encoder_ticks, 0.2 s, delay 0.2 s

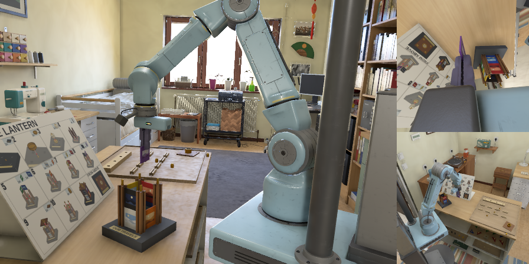R joints 10 24 36 116 -34 54 102, 466 131 183, 0 -1 -100, -98 -20 0, 2. Torso joints 564. Base. Camera -179 821 413, 54 -82 -19, -83 -56 4
2166,2317,2459,3373,1660,2657,3206,2,564,0,0,2048

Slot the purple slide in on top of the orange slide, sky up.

2064,2237,2485,3431,1718,2662,3351,0,564,0,0,2048
